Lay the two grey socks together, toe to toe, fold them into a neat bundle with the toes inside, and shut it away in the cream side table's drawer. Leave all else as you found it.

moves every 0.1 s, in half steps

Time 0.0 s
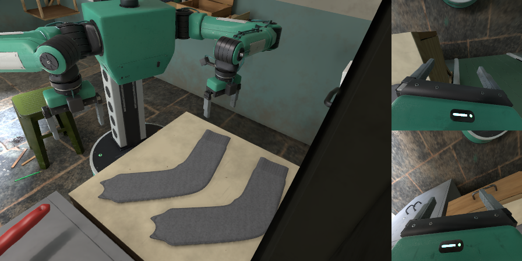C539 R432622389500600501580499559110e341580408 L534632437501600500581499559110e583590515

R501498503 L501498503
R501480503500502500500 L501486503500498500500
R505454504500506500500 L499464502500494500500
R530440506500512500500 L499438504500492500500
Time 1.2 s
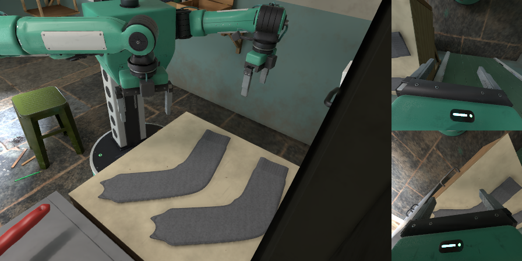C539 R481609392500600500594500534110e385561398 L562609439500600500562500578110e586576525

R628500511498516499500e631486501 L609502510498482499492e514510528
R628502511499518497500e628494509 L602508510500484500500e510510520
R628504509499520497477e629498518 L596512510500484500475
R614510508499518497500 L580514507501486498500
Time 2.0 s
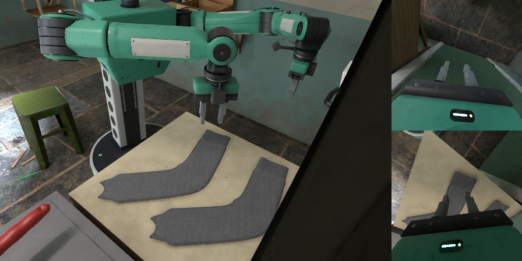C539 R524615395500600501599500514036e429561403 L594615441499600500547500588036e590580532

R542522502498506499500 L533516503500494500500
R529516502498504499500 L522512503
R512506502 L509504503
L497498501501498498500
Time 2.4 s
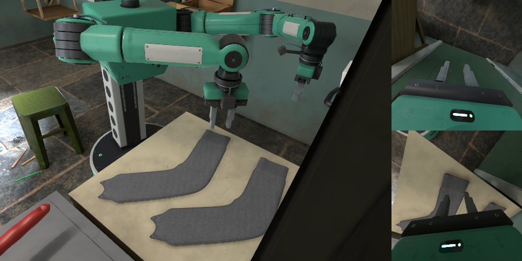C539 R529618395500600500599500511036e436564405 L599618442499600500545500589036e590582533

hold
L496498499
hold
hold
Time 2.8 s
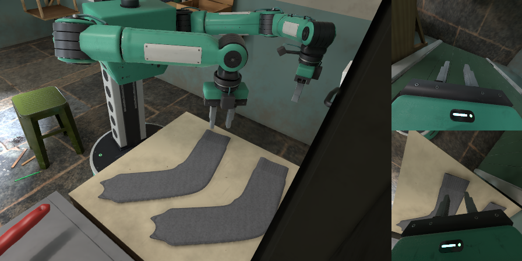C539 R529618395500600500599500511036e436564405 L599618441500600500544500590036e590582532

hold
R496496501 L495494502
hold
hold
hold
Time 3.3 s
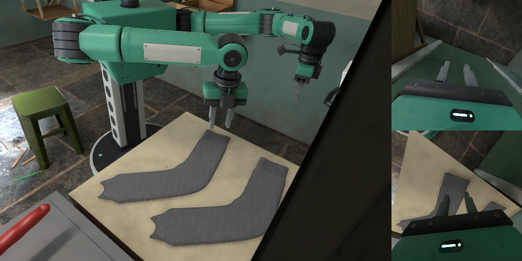C539 R529617395500600500599500511036e436563405 L598617441500600500545500590036e590582532

B500499500
R496498501 B503494500
L496498501 B508485500
B514473500
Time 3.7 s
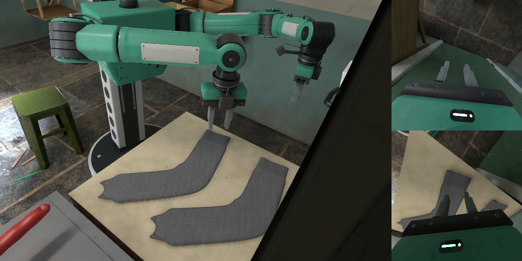C539 R527617391500600499599500512036e434563402 L597617438500600500544500590036e589582530

B520463500
L495498496500500500500 B524455501
B528448501
R499498504 B530443501
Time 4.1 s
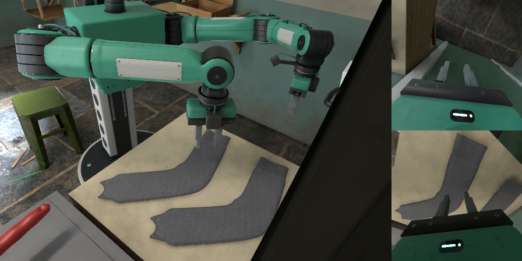C539 R517617371500600500599500512036e426564384 L587618418500600500544500590036e580582512

B531441500
B531441500
B531442500
B529445501
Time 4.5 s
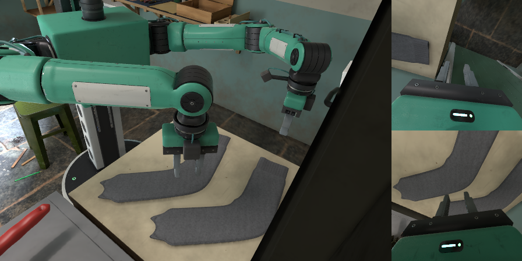C539 R505617346500600500599500512036e414563359 L575617393500600500544500590036e568582487

B526450500
B522457500
B518466500
B513476500
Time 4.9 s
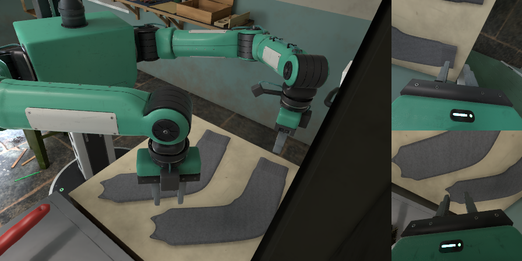C539 R497618328500600500599500512036e405563340 L566617375500600500544500590036e559582468

B507487500
hold
hold
hold
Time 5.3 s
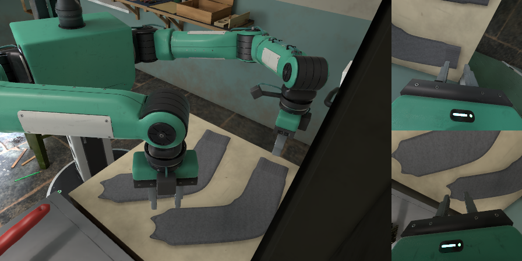C539 R496617327500600500599500512036e403563337 L566617374500600500544500590036e557582465

hold
hold
hold
hold
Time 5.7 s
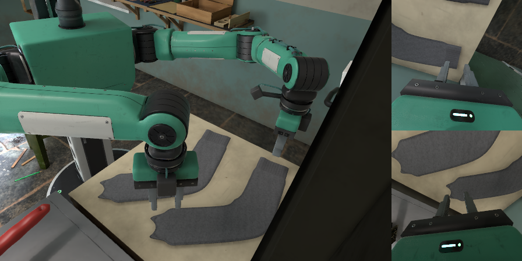C539 R496617327500600500599500512036e403563337 L566618374500600500544500590036e557582465

hold
R496522494 L498520495
R493544489500502500500 L497542490
R493556485 L496554486500502500500
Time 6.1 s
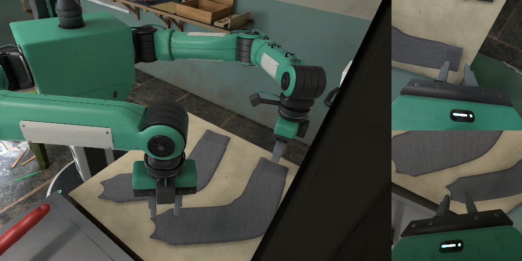C539 R496623325500600500599500511036e403566336 L566623372500600500544500590036e557584464

R494550487500502500500 L498548489
R494538494 L498536495
R496524499 L497524497
R497518501 L498518499
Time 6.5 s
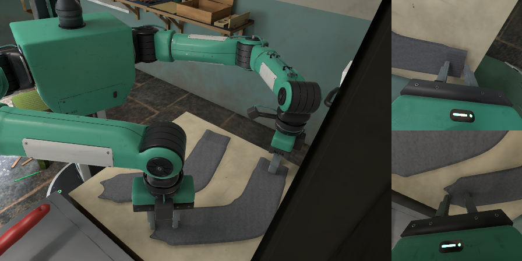C539 R495631324500600500599500510036e403570334 L566631371500600500545500589036e558588463

R499518502 L497516501
R502512501 L497510497
R508506501500500500490 L494510492501500498490
R512506502500500500490 L491510488503500499490
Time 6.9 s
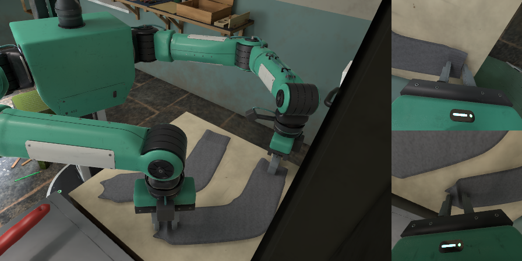C539 R497632324500600500599500510025e403571334 L565632370500600499545501589026e558589463

R512506502500500500490 L493510489503500499490
R512506502500500500490 L493510489502500501490
R510506501501500503497 L493510489502500501494
R506506500501500503492 L494510492502500501493
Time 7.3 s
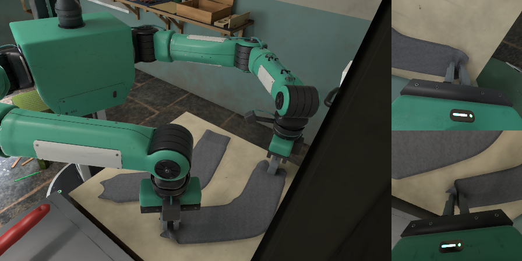C539 R499632324500600500599500510005e406572335 L564631368500600499545501589007e557589460

R502506501500500500494 L497510497500500500494
hold
R498506499500500500495 L499510502503500499500
hold
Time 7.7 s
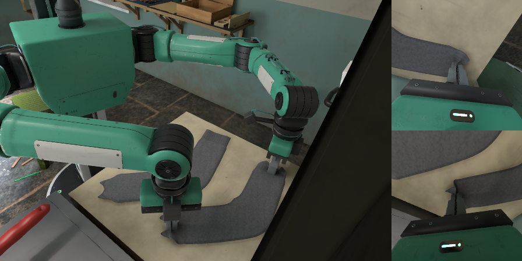C539 R499632324501600500599499510002e406572335 L564631367500600499545500589005e557589460

hold
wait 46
R492490504 L494492506500500500500e500492500
R487470508500498500500 L485470512e501484504
R478448515 L476444519500498500500e500474511
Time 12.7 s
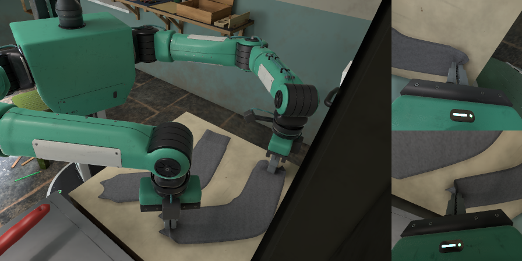C539 R498630325500600500599500511002e405570335 L563630368500600500545500589005e557587461

R467434522501498498500 L465430528497498501500e503472516
R454438528501498498500 L454434535497498501500e505476523
R446450532501496498500 L443450541499498502500e506484530
R439470534 L437470546500496500500e509494535
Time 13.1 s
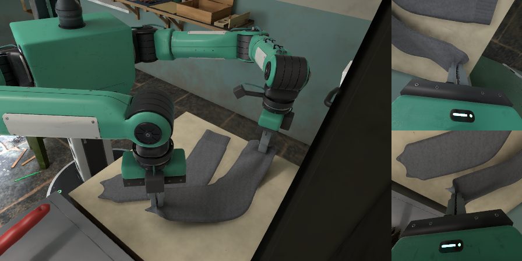C539 R490618330502600500599498513002e396563333 L554617375499600498543502590005e558582467

R434486536501498498500 L432486548e510502538
R431496539501498498500e437488486 L431496550497498501500e511502536
R432506542501496498500e441492488 L431502550e506504536
R437520541 L434516549499496502500
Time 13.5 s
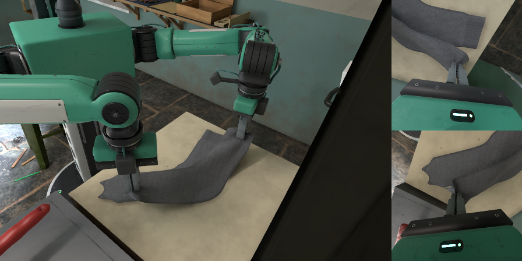C539 R477617338504600500599496515002e382560331 L541616385499600497542503591005e560582476

R444534539501496498500 L441530547499496502500
R453546536 L451546544499496502500
R462552535 L458554540499498502500
R474548527500498500500 L470550532499498502500
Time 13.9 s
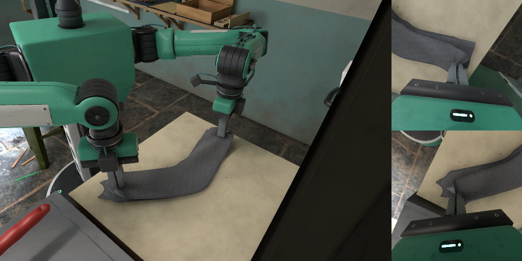C539 R467626346505600500599495516002e373563328 L530625395499600496539504592005e562586483

R484534520 L482538521
R492518510 L490520511
R496506505501500498523 L496506505500500500520
R500500500 L501498504
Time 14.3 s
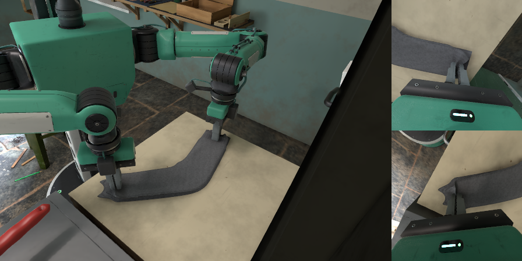C539 R465631349505600501598495517004e372565327 L528630398498600496539505592019e563589485

R501498498500500500538 L504498508500500500522
R503498499 L505498510
R504500499 L504500508
R502504501 L501504504
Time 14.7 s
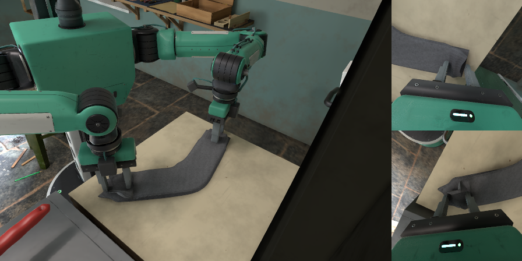C539 R466631349505600501598495517042e373565327 L529630399498600496539505592041e563589487

R498508499e506502500 L499508502
R497508501e502498501 L499508502
R499508502 L497506501
R504508501 L497504497
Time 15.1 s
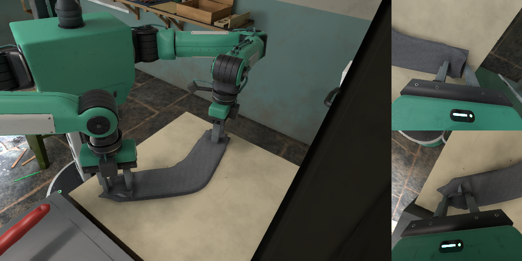C539 R466632349505600500598495517042e373565328 L529631399498600495539505592041e563590487

R509508503502500501490 L495504490500500500486
R514508503502500501490 L494504487
R516508503500500500490 L493504485500500500482
R515508505500500500490 L492504487e498494487
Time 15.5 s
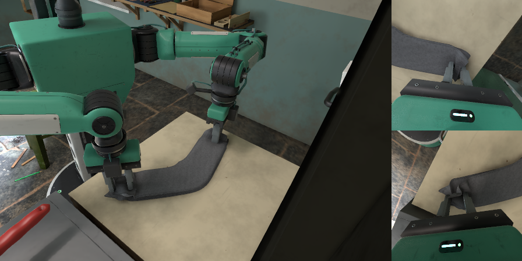C539 R468632349505600500598495517029e376565328 L528631397498600495539505592014e563590485

R513508505500500500490 L493504489
R508508503502500501490 L494504492500500500493
R504508501502500501490 L498504495500500500493
R499508502500500500494
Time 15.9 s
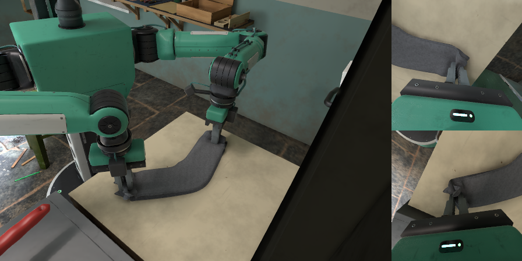C539 R470632349505600501598495517009e378565328 L527631395498600495539505592008e562589483

R497508501500500500495
hold
hold
hold
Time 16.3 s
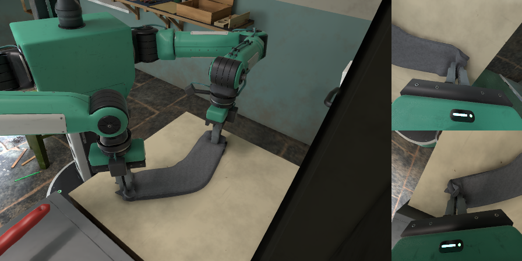C539 R470632349505600501598495517005e377565328 L527631395498600495539505592008e562589483

R497508501500498500490
hold
L498504499
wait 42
R504486501501496504500 L498502499499500504500
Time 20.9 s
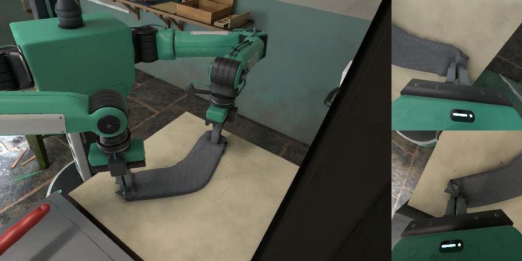C539 R470632349506600501598494518004e377565328 L527631395498600495539505592008e562589483

R513464505500492506500 L498500499497500508500
R529442508499488508500 L500500500497500509500
R543430511497486508500 L499498502495500509500
R557436514499484504500e565472527 L497498501495500509500
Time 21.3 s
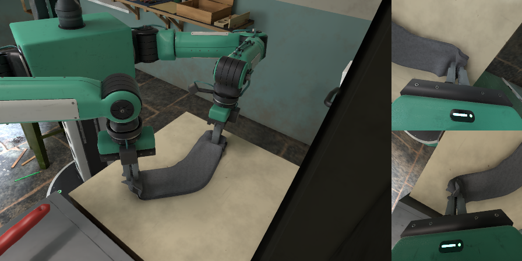C539 R476622350500600500597500525004e385561331 L527631395493599493538510592008e563590486

R568448518500482500500e572480530 L497496501495500509500
R575466522500480500500e579492530 L497496501495502507500
R579482528500478500500e582504531 L497496501495502507500
R577502536498476499500e582512531 L497494501495500509500
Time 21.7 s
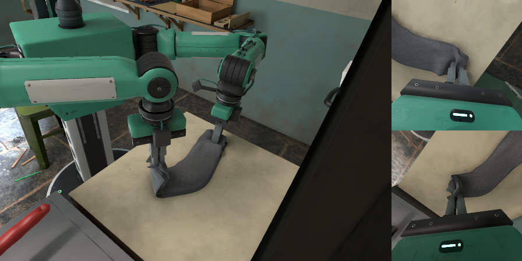C539 R492614354499600501592500538004e400558338 L527631395487599489538515591007e563591488

R568522541499474497500e575520529 L498494499495500509500
R556544539501478498500 L497494501497500509500
R542560530501482498500 L497496501497500508500
R527560520500486500500 L498496499
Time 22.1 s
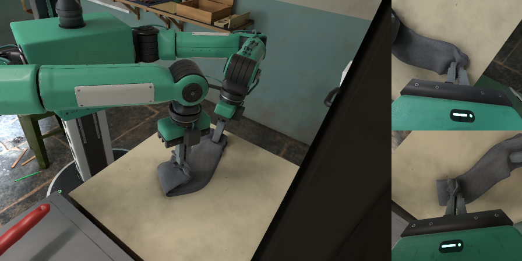C539 R505622362500600500585500552004e413563342 L527630395480597487537520591007e563592491

R514548514500490500500
R508526507
R506508506499498497526
R506500506
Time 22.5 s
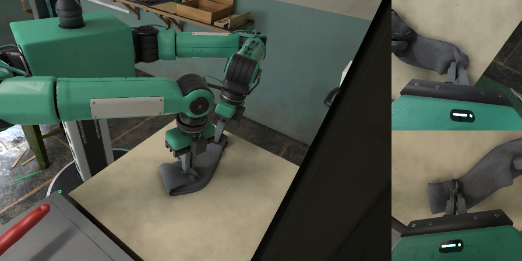C539 R508629364500600500583500556014e417567343 L527630395480597486537520591007e563592491

R507496509500500500500
R504480506
R497462501
R482446491
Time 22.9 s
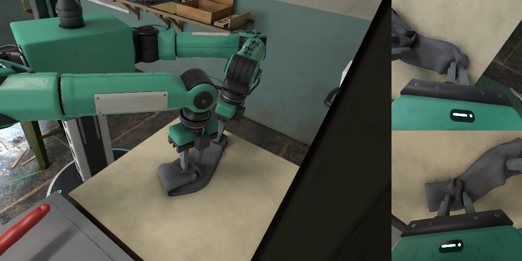C539 R509625365500600500583500556030e418566344 L528630395480597486537520591007e563592491

R467440480
R457448472
R458458475
R472476484e477488492
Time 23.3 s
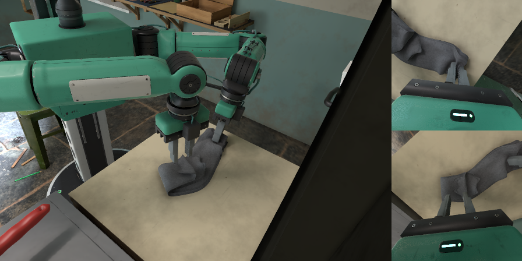C539 R502615360500600500583500556030e410561341 L527630395480597486537520591007e563592491

Re494492500
hold
hold
R491516501500500500490
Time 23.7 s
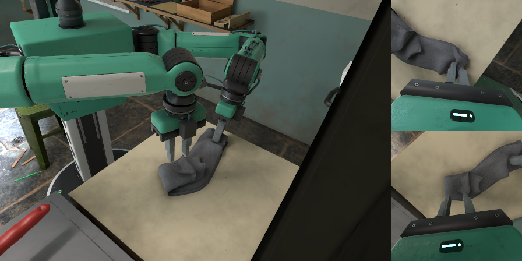C539 R501614359500600500583500556030e409560341 L528630395480597486537520591007e563592491

R484534503500500500478
R480546503
R482546504
R486542504
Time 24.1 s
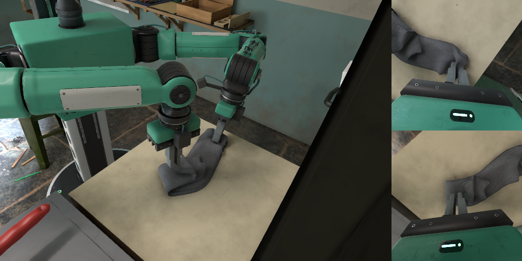C539 R498622360500600500583500556006e407563339 L527630395480597486537520591007e563592491

R492536504
R497528501
R499524502501500498503
R508514507501500496497
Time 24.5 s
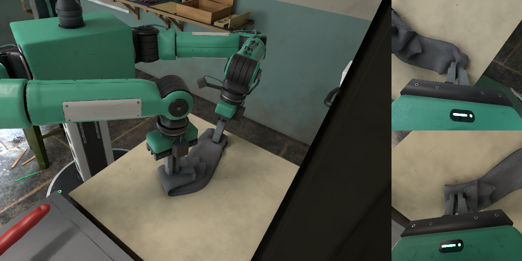C539 R497629361500600500583500556009e407566337 L527630395480597486537520591007e563592491

R518502510503500492497
R524496515505500491500
R524498515505500491505
R526498516507500487500
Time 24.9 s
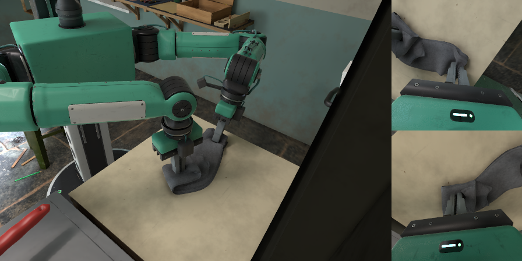C539 R502630363505600503583494556004e409568338 L527630395480597486537520591007e563592491

R528498516509500482500
R528496516510500478500e494516492
R530496517512500477500e493516491
R530496517512500479500
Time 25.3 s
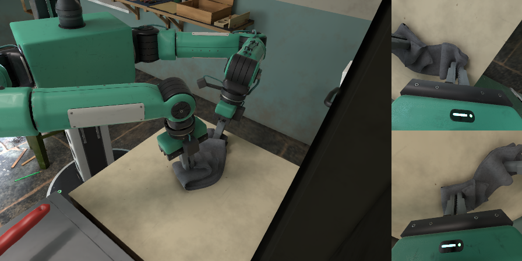C539 R509629366519598510581478555004e408571336 L527630395480597486537520591007e563592491

R528496516509500480500
R528494516509500480500
R528492516509500480500
R521484512508500484500
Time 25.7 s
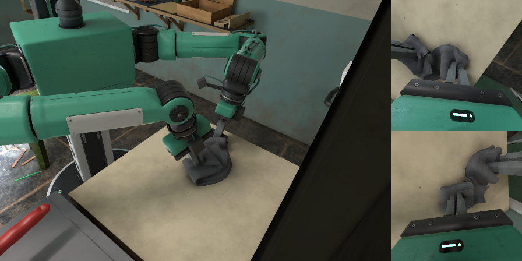C539 R515628370533593516577464553004e408575335 L527630395480597486537520591007e563592491

R510472508507500487504
R496460501504500495500
R479456493499500504513
R458454481490500518500
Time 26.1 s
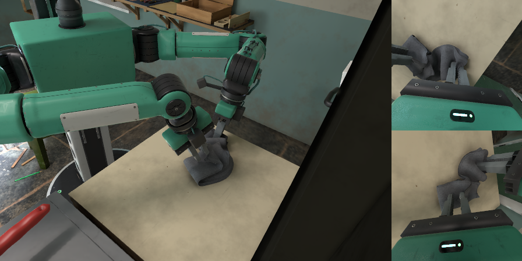C539 R515622370536591519575460552020e406573334 L527630395480597486537520591007e563592491

R444456472484500528510
R440460470484500533500
R445468474485500531500
R465480485
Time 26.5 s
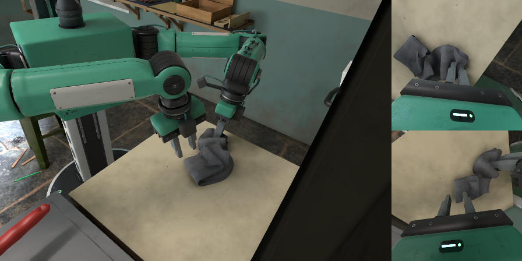C539 R504614364516598508581482555030e405564337 L527630395480597486537520591007e563592491

R487492495495500507500
R496498501499500502500
hold
hold
hold
